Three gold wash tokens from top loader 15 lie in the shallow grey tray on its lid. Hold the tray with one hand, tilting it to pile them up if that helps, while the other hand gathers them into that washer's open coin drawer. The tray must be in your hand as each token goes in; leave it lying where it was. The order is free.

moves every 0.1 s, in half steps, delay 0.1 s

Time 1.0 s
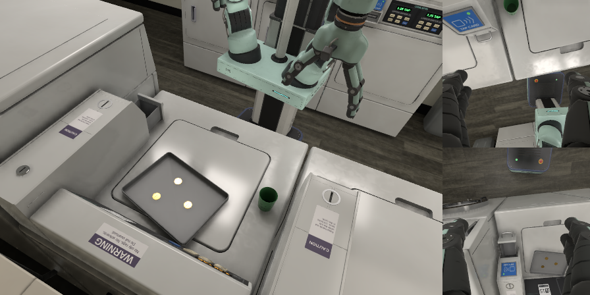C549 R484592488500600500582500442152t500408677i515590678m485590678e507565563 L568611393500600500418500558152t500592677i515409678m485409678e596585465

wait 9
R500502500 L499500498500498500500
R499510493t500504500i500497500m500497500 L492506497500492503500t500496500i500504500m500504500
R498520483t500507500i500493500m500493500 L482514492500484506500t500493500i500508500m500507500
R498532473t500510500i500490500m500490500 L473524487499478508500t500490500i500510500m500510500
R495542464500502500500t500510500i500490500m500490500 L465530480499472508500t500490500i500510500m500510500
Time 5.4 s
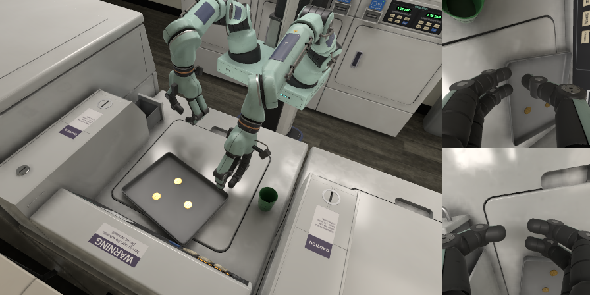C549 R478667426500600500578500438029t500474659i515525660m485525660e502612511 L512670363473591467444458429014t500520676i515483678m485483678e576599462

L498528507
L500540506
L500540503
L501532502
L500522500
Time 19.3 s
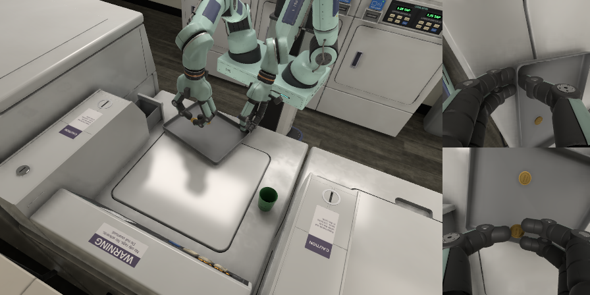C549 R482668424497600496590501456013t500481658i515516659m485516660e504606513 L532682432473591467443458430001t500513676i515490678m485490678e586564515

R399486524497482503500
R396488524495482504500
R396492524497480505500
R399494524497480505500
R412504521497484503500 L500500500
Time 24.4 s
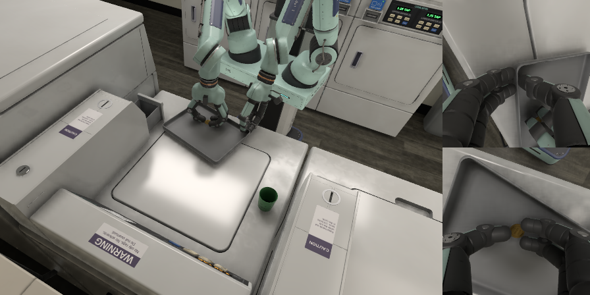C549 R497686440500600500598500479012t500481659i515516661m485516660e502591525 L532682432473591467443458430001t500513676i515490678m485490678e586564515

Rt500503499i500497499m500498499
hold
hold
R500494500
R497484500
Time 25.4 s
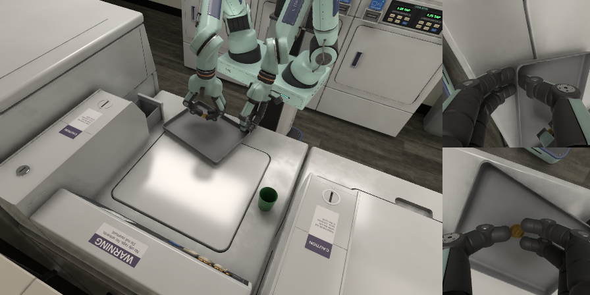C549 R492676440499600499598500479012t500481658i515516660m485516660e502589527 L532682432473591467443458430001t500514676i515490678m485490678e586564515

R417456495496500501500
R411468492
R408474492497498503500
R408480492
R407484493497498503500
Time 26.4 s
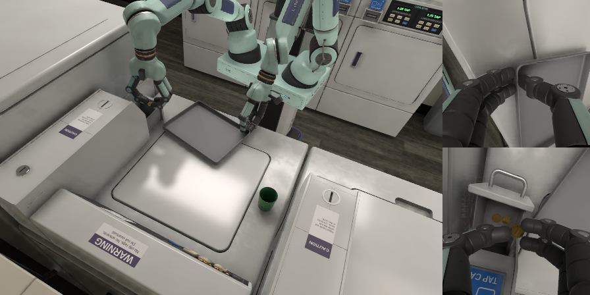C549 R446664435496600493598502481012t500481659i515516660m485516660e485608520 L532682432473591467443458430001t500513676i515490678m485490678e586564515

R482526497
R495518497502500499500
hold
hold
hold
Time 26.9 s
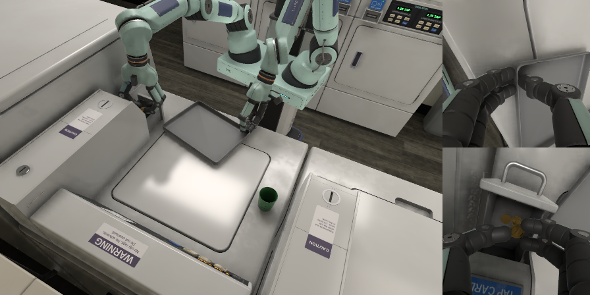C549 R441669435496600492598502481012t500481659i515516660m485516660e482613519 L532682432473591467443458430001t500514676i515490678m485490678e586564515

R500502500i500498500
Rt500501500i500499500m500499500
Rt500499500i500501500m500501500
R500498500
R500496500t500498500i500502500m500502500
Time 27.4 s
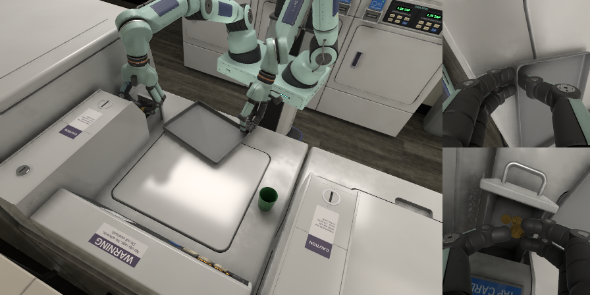C549 R441669435496600492598502481013t500481659i515516660m485517660e482613519 L532682432473591467443458430001t500514676i515490678m485490678e586564515

R500494500t500496500i500505500m500504500 L499498498
R501488502498500501500t500493500i500508500m500507500 L495496485
R503480503497500503500t500495500 L489496469
R508462506 L484496448
R515448511 L479498430
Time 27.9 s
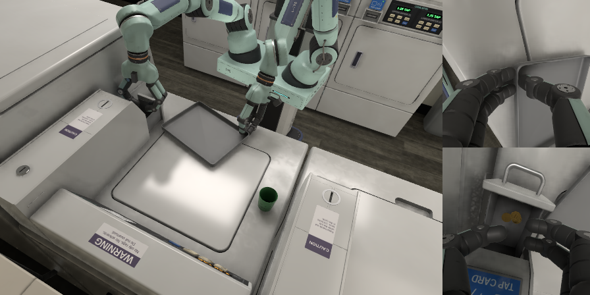C549 R441665435495599491598503481027t500474659i515523660m485523660e483611520 L530681427474591467443458430001t500513676i515490678m485489678e584565513

R527442519502500499500 L474498414
R538442528504500499500 L470498407
R542448533 L470498404
R542460530 L470500401
R535472525 L470498401
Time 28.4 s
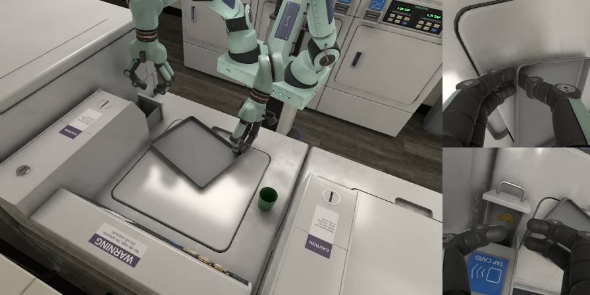C549 R449651441495600492598503481028t500474659i515524660m485524660e487598526 L523681403474591468443459429001t500514676i515491677m485489678e575573498

R527482519 L469498403
R513490512 L469498403
L469500403
L472500410
L476500420
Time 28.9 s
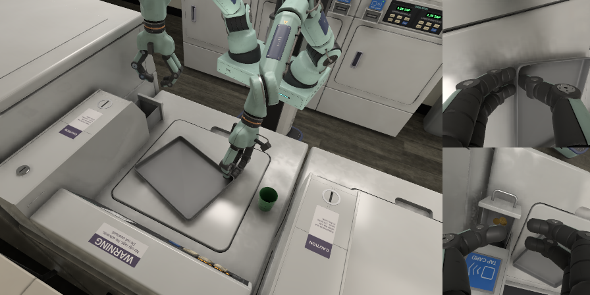C549 R454647445495600492598503481028t500474659i515524660m485524660e489590532 L515681377474591468442459429001t500513676i515491677m485489678e566590480

L483500441
L487502461
L493502480
hold
hold
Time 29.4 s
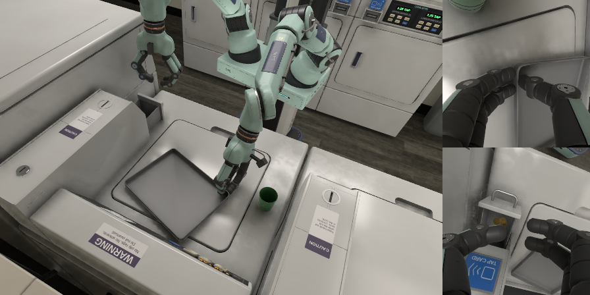C549 R454647445495600492598503481028t500474659i515524660m485524660e489590532 L512682365474591467443458430001t500514676i515491677m485489678e564602469

hold
Rt500498500i500502500m500503500 Lt500495498i500503499m500503499
Rt500494500i500506500m500506500 L500504500t500499500i500501500m500501500
Rt500491501i500509500m500509500 L500502500t500501500i500499500m500499500
Rt500489504i500511504m500511504
Rt500489510i500509508m500512510 L498500501t500501500i500498500m500498500
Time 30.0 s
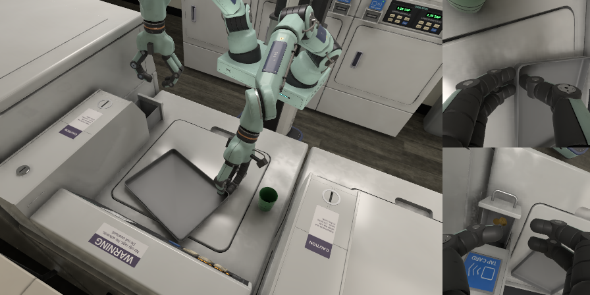C549 R454647445495600492598503481041t500467659i515531661m485531660e489591532 L512682365473591467443458430003t500515677i515490678m485489678e564602469

Rt500491511i500507510m500510512 L498498501i500498500m500498500
Ri500504507 L500492500t500505499i500494500m500494500
Ri500504505m500502504 L500486500t500510499i500489500m500490500
Rt500496502 L500472500t500512500i500487500m500488500
Rt500499500 L501458502t500512501i500486501m500488501
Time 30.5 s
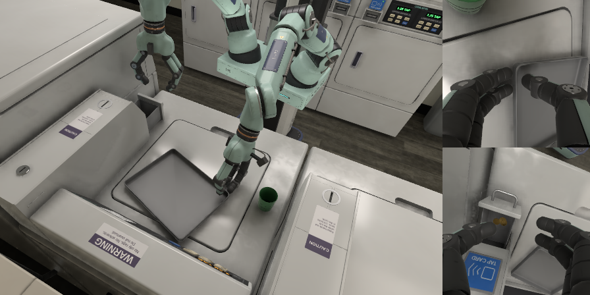C549 R454647445495600492598503481064t500456671i515542672m485543673e489591532 L512680365473591467443458430018t500522676i515483677m485481677e564602469

Rt500501499 L509442511t500511501i500487501m500488501
L518430521t500511500i500487500m500488500
Rt500500499 L527424535t500511500i500488500m500488500
Rt500499500 L533432541t500511500i500488500m500488500
L524460527t500507500i500492500
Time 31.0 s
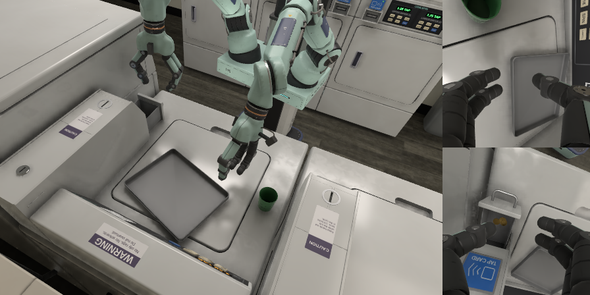C549 R454647445496600493598503481064t500456671i515543673m485543673e489591532 L516663371473590467443457430053t500540676i515463678m485463678e568593474

L508488509t500503500
hold
hold
hold
hold
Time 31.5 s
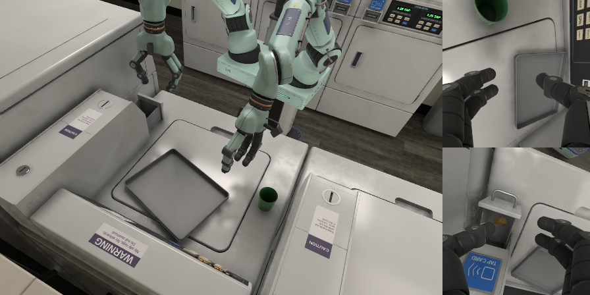C549 R454647445496600492598503481065t500455671i515543673m485543673e489591532 L518659373473590467443457430064t500544677i515457678m485457678e570588478

hold
hold
hold
hold
hold
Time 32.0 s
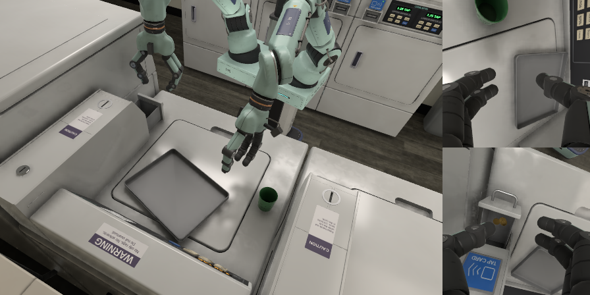C549 R454647445495600492598503481065t500455671i515543673m485543673e489591532 L518659373473591467443458430064t500544677i515457678m485457678e570588478

hold
hold
hold
hold
hold
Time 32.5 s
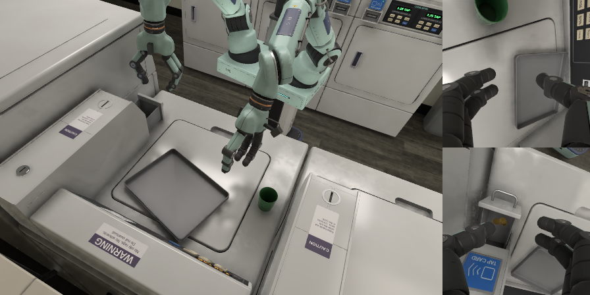C549 R454647445495600492598503481065t500455671i515543673m485543673e489591532 L518659373473591467443458430064t500544677i515457678m485457678e570588478

done
